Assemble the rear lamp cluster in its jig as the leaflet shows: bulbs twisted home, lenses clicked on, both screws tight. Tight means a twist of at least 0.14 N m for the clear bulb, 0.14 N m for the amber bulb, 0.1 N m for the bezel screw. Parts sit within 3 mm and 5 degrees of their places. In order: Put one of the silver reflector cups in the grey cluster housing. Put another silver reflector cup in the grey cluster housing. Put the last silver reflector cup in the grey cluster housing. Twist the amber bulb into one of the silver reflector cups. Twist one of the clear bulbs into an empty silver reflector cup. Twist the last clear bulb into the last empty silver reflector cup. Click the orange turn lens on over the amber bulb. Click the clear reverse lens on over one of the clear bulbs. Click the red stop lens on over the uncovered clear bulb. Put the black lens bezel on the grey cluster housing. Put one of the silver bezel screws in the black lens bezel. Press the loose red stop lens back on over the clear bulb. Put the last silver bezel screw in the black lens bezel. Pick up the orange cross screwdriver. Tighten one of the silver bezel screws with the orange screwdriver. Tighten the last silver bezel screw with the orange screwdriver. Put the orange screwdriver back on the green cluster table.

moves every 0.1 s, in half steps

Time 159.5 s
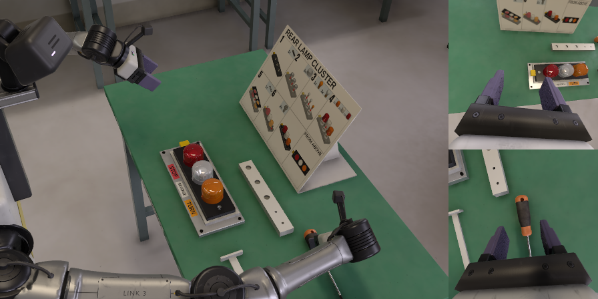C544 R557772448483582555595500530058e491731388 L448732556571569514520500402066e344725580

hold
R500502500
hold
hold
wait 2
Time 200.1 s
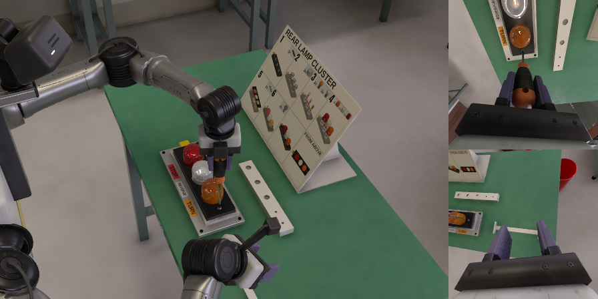C544 R515732408557569544561500420048e464722313 L493740482501600500600499506031e432703536

L500504500
L500508500500502500500
L500508500500514500500
L500506500500530500500
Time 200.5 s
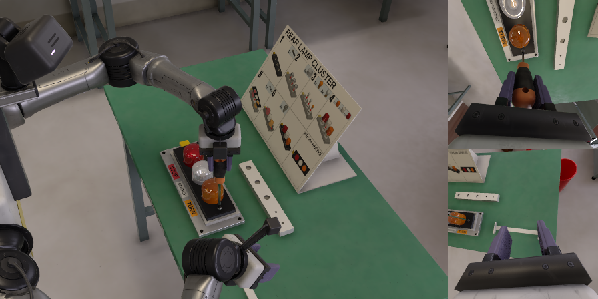C544 R516732408557569544561500420048e464722313 L493741482501600500600499499031e432704536

L500506500500544500500
L500506500502552499500
L500506500502564499500
L500506500502578499500
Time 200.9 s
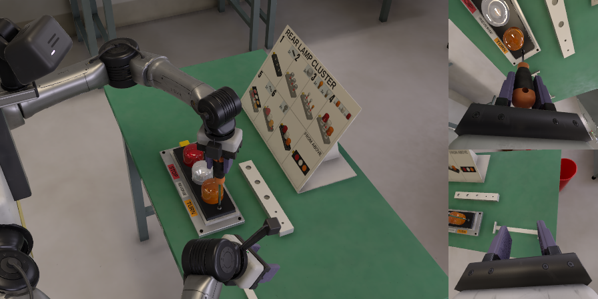C544 R515732408557569544561500420048e464722313 L493741482501600500591499459031e432704535

L500506500502594499500
L498506501502608499500
L498506501502616499500
L498504501502616499500
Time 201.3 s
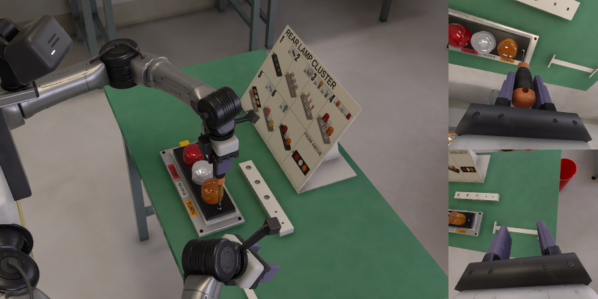C544 R516732408557569544561500420048e464722313 L493741482501600499536499407031e432705536

L498504501502616499500
L498506501502616499500
L500504500502616499500
L501504502502616499500
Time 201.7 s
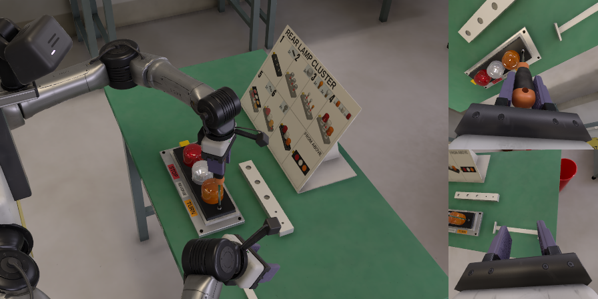C544 R515732408557569544561500420048e464722313 L493741482501600500455500411031e432705536

L499504503502618499500
L499504503502616499500
L501504502502616499500
L501506502502616499500
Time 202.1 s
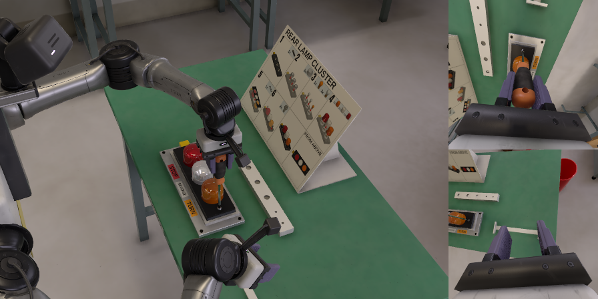C544 R515732408557569544561500420048e464722313 L493741482500600499403500474031e432706536

L500504500502616499500
L498504501501616497500
L501504502501618497500
L501504502502618499500
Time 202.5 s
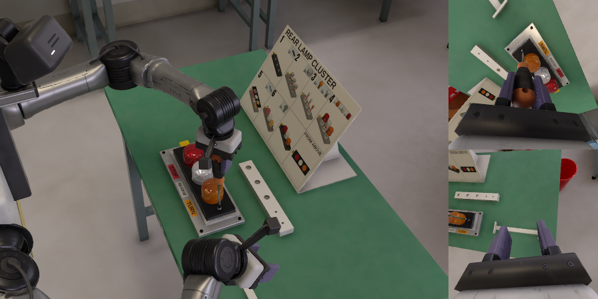C544 R515732408557569544561500420048e464722313 L493741482501600499417501555031e432706536

L503504501502616499500
L500506500502616499500
L501504502502616499500
L500504500502612499500
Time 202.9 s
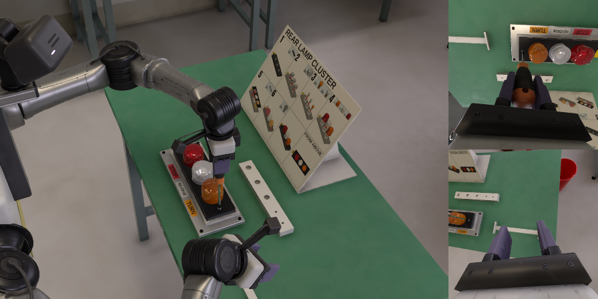C544 R515732408557569544561500420048e464722313 L493741482501600500485500599031e432706536

L501504502500594500500
L500504500500572500500
L500500500500538500500
L500496500500504500500
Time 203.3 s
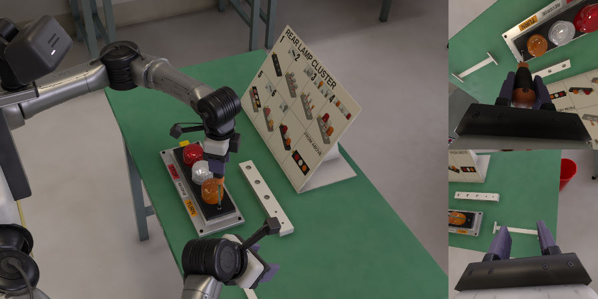C544 R515732408557569544561500420048e464722313 L493741482501600500526500597031e432706536

L500494500500472500500
L500496500500448500500
L500498500500420500500
L500500500500400500500
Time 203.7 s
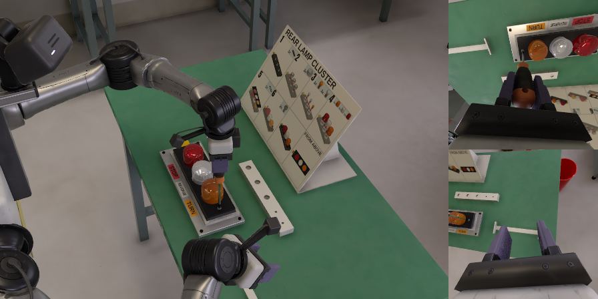C544 R515732408557569544561500420048e464722313 L493740482501600500481500598031e432706536

L499498498498390501500
L499500498498388501500
L500500500498388501500
L500500500500390500500
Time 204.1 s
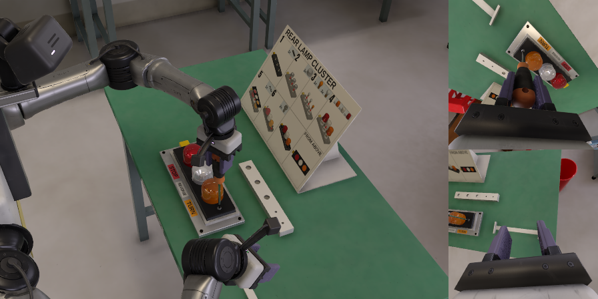C544 R515732408557569544561500420048e464722313 L493740482500600499416501554031e432706536

L500498500500390500500
L500498500500388500500
L500500500498388501500
L500500500498388501500
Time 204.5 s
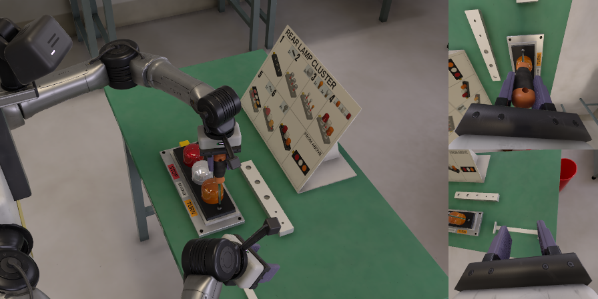C544 R515732408557569544561500420048e464722313 L493740482501600499403500476031e432705536

L500500500500388500500
L500498500500388500500
L499498498500388500500
L500500500500388500500
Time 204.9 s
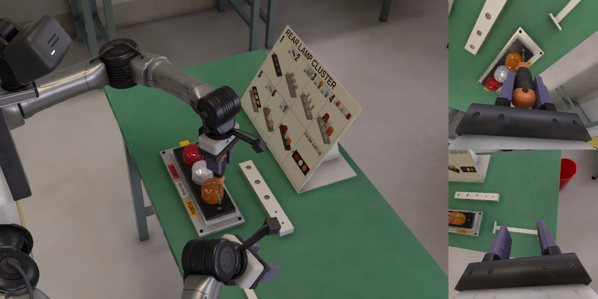C544 R515732408557569544561500420048e464722313 L493740482501600500452500412031e432705536

L502500499500388500500
L502500499498388501500
L500500500498388501500
L500500500500388500500
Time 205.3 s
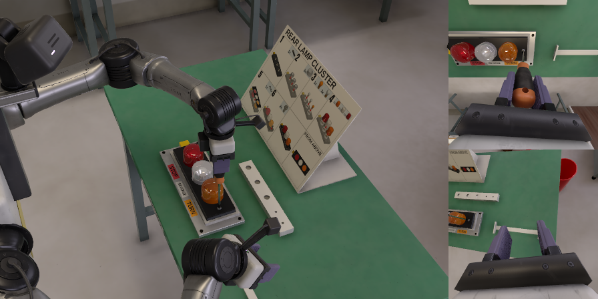C544 R515732408557569544561500420048e464722313 L493740482501600500531499405031e432704536

L500498500500388500500
L502500499500388500500
L501500502500388500500
L501500502498392501500
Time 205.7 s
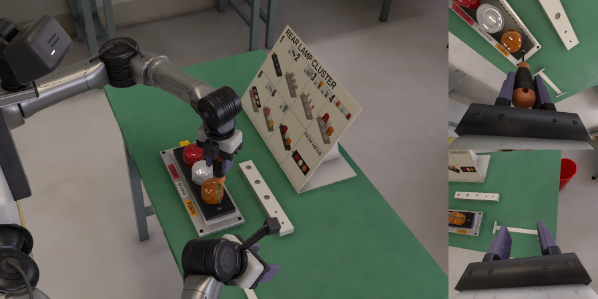C544 R515732408557569544561500420048e464722313 L493740482501600500591499457031e432704535

L500500500498408501500
L500500500500430500500
L500498500500454500500
L500498500500474500500
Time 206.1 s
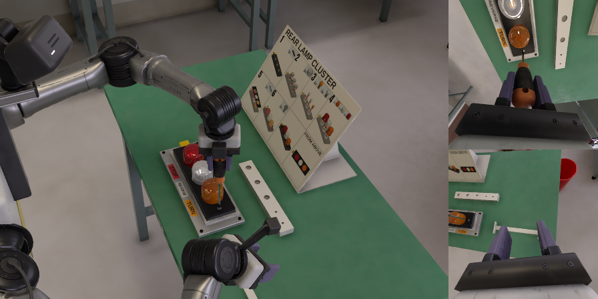C544 R515732408557569544561500420048e464722313 L493740482501600500600499502031e432703536

L500500500500488500500
L500500500500494500500
hold
hold
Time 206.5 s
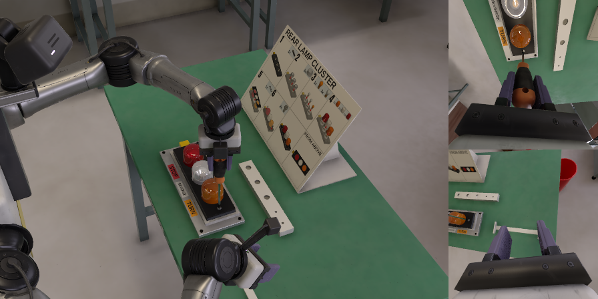C544 R515732408557569544561500420048e464722313 L493740482501600500600499506031e432703536

L500504500
L502508499500502500500
L502508499500514500500
L500506500500530500500
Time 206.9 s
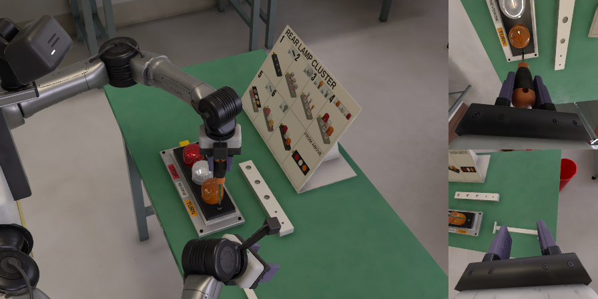C544 R516732408557569544561500420048e464722313 L493741482500600500600500499031e432703535

L500506500500542500500
L500506500502552499500
L499506498502566499500
L497504499502578499500
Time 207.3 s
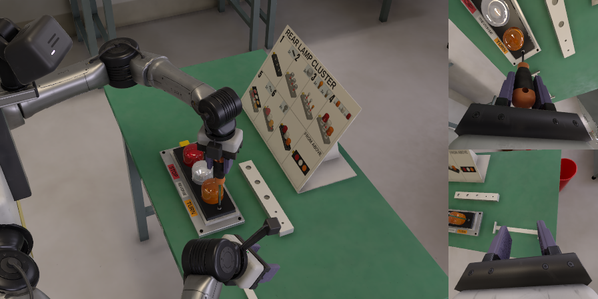C544 R515732408557569544561500420048e464722313 L493741482500600500591500459031e432704535

L498504501500594500500
L498504501500608500500
L498504501502616499500
L498504501502618499500
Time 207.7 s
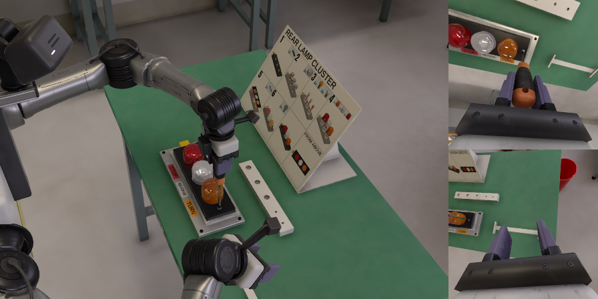C544 R515732408557569544561500420048e464722313 L493741482501600500536499407031e432704535

L500504500502616499500
L500504500502616499500
L500504500502616499500
L499504503502614499500
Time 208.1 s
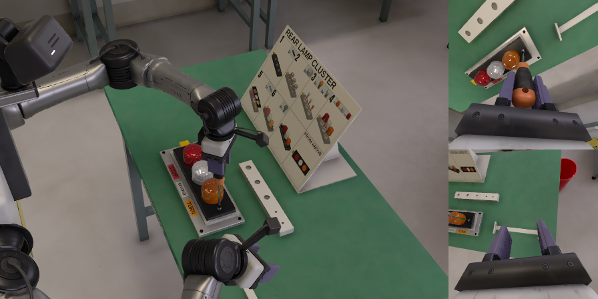C544 R515732408557569544561500420048e464722313 L493741482500600500455500411031e432705535

L499504503502596499500
L501506502502574499500
L500506500502552499500
L500506500502532499500
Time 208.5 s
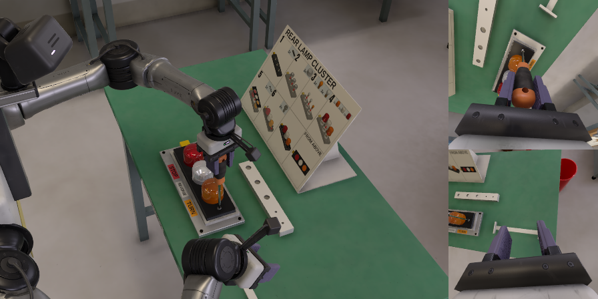C544 R515732408557569544561500420048e464722313 L493741482500600499420500440031e432705535

L500506500501518497500
hold
L500506500502508499500
hold
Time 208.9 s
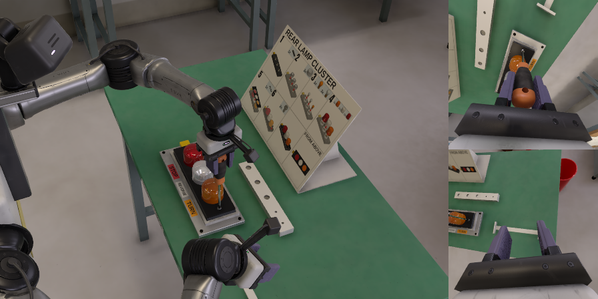C544 R515732408557569544561500420048e464722313 L493741482500600500418500443031e432705535

hold
hold
L498506501501518497500
L498506501501534497500
L500506500502544499500
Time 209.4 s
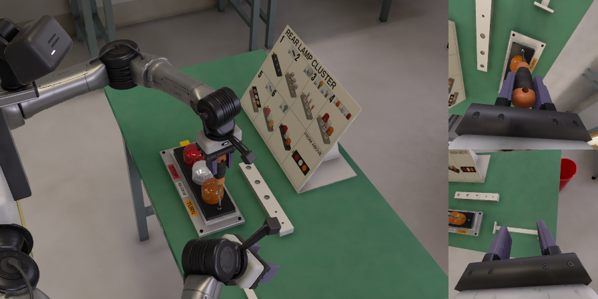C544 R515732408557569544561500420048e464722313 L493741482501600500412500452031e432705536

L501506502500546500500
L501506502502544499500
L500506500501538497500
L500506500501528497500
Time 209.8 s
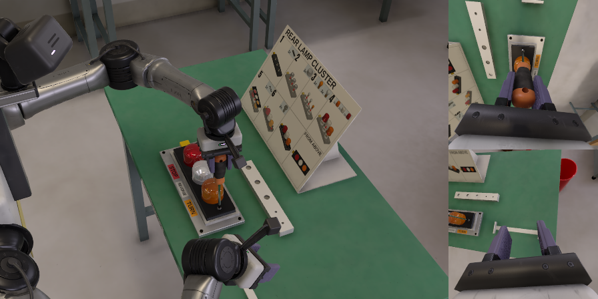C544 R515732408557569544561500420048e464722313 L493741482500600499403500476031e432705536

L500506500502520499500
hold
hold
hold
L500506500499502498500
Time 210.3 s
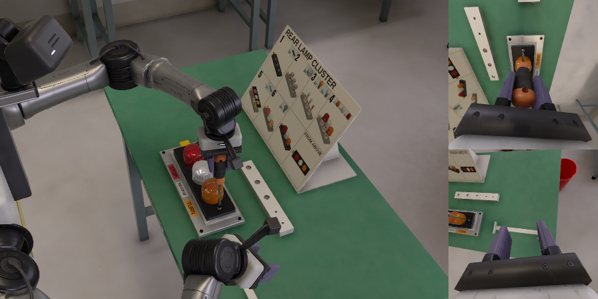C544 R515732408557569544561500420048e464722313 L493741482500600500402500482031e432705535

L500506500499498498500
L499506498501498497500
L499506498502498499500
hold
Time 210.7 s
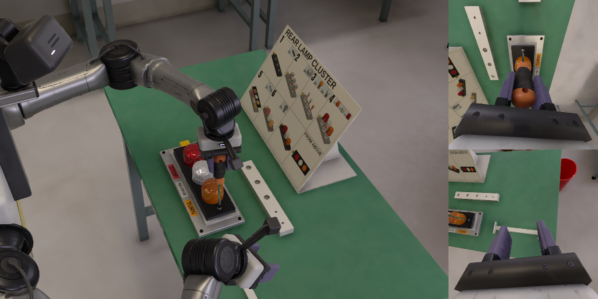C544 R515732408557569544561500420048e464722313 L493741482500600500402500480031e432705535

hold
hold
L500498500
L500486500499492498500
L501450502500456500500
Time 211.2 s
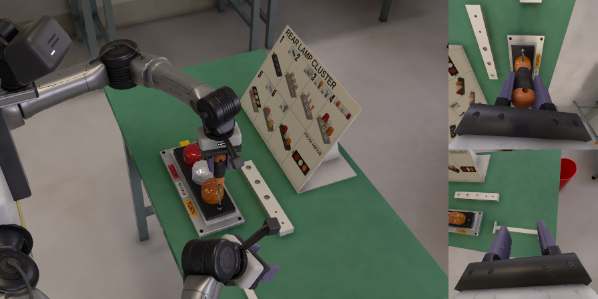C544 R515732408557569544561500420048e464722313 L493739482501600500403501474031e432705536

L500416504500418500500
L493420520501396502500
L483444541501390502500
L473472564500390500500
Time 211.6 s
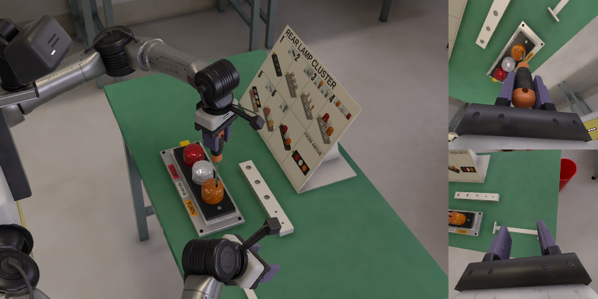C544 R515732408557569544561500420048e464722313 L491725488500600500447500415031e430696537

L470490578500390500500
L468498585500390500500
L467500586500390500500
L465500586500390500500
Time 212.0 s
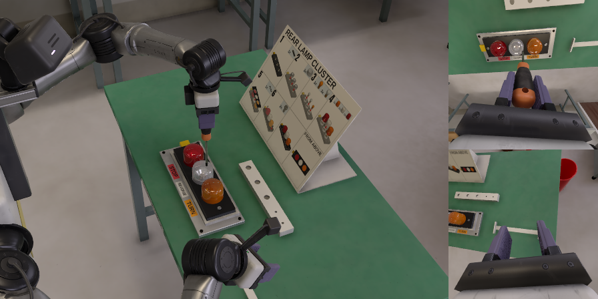C544 R515732408557569544561500420048e464722313 L484724506500600500524500403031e420695550

L465500588500390500500
L465500593500388500500e440490551
L465500593500388500500
L464500591500390500500
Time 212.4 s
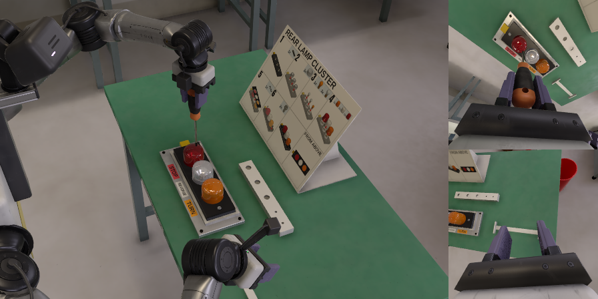C544 R515732408557569544561500421048e464723313 L476724525501600500587500451031e407694561

L467506586501392502500
L473526568500398500500
L481546546500408500500
L492552523500434500500
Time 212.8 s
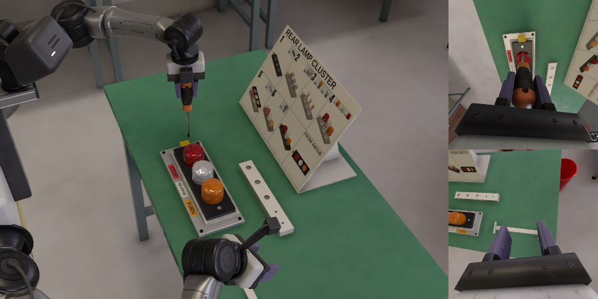C544 R515732408557569544561500420048e464723313 L471731538500600500598500519031e397697568

L498544507500458500500
L500530500500476500500
L500518500500486500500
L500510500500494500500
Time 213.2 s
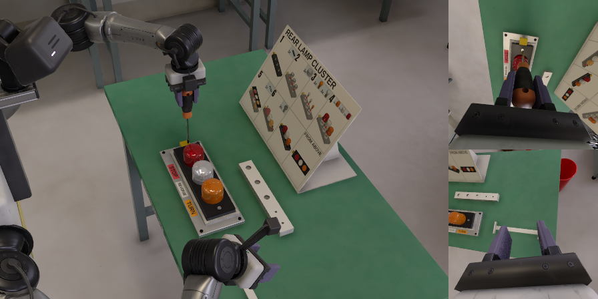C544 R515732408557569544561500420048e464723313 L471737538500600500594500535031e396700569

L500508500
L502506499
hold
L500500500
hold
L500500500
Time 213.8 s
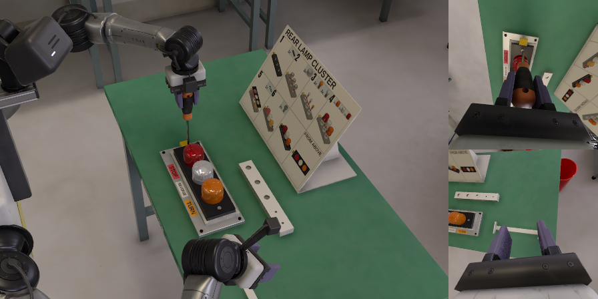C544 R515732408557569544561500420048e464723313 L471738538500600500594500535031e396701569

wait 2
L499502498
L499502496
L499508496
L499512498
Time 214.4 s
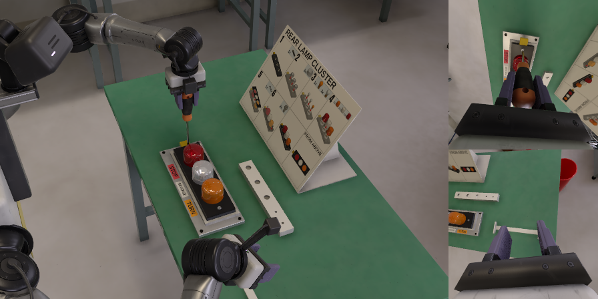C544 R515732408557569544561500420048e464723313 L471739537500600500594500535031e396701569

L500514500
L501510502
hold
hold
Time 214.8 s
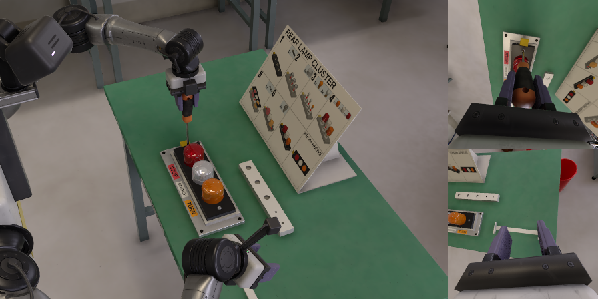C544 R516732408557569544561500420048e464723313 L471740538499600500594501535031e396702569

hold
L499508498499518498500
L499508498499540498500
L499508498499560498500
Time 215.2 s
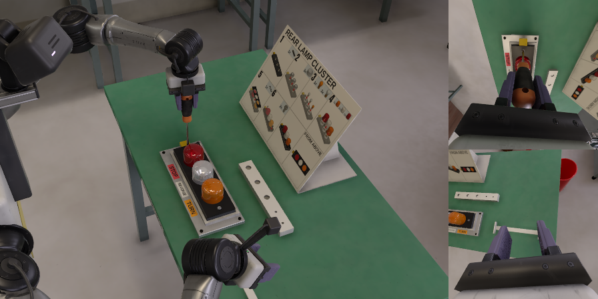C544 R515732408557569544561500420048e464723313 L471740538500600500598500517031e396702569

L499508498499574498500
L499508498499580498500e500498500
L499508498500582500500e498500501
L499508498500582500500e500504500
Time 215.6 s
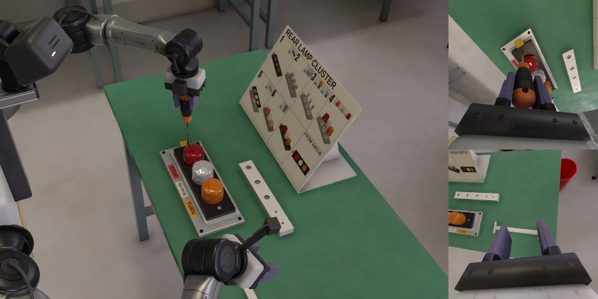C544 R515732408557569544561500420048e464723313 L470740538500600500592501461031e396702569

L500508500499582498500
L500508500499582498500
L500508500499582498500
L499508498500580500500
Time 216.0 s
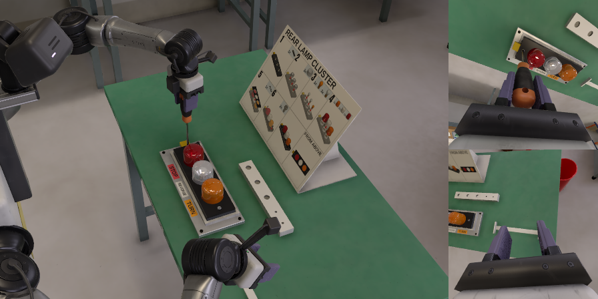C544 R515732408557569544561500420048e464723313 L470740538500600500555500416031e396703570

L499508498500584500500
L498508501499598498500
L498508501499612498500
L500508500499620498500e498500501
